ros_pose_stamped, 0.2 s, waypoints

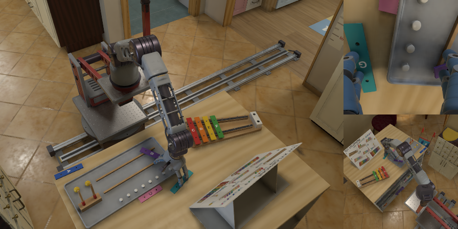R 931 -116 29, -15 -4 -99, -95 -26 16, 126, tips 18 -74 147, 18 74 147, -18 74 147, -18 -74 147. Base. Camera 1509 -539 1204, -54 39 -75, 56 83 2
pose: {position: {x: 0.9305, y: -0.1160, z: 0.0287}, orientation: {x: 0.792, y: -0.605, z: -0.048, w: 0.062}}
gripper: {position: 0.1261}
thumb: {thumb_x: 0.0183, thumb_y: -0.0740, thumb_z: 0.1472}
index: {index_x: 0.0184, index_y: 0.0739, index_z: 0.1468}
middle: {middle_x: -0.0184, middle_y: 0.0738, middle_z: 0.1467}
ring: {ring_x: -0.0184, ring_y: -0.0740, ring_z: 0.1468}
base: {forward: 0.0000, left: 0.0000, turn_left: 0.000}

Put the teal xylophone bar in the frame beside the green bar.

pose: {position: {x: 0.9355, y: -0.1135, z: 0.0258}, orientation: {x: 0.792, y: -0.605, z: -0.051, w: 0.065}}
thumb: {thumb_x: 0.0183, thumb_y: -0.0749, thumb_z: 0.1470}
index: {index_x: 0.0184, index_y: 0.0731, index_z: 0.1469}
middle: {middle_x: -0.0184, middle_y: 0.0729, middle_z: 0.1468}
ring: {ring_x: -0.0184, ring_y: -0.0745, ring_z: 0.1468}
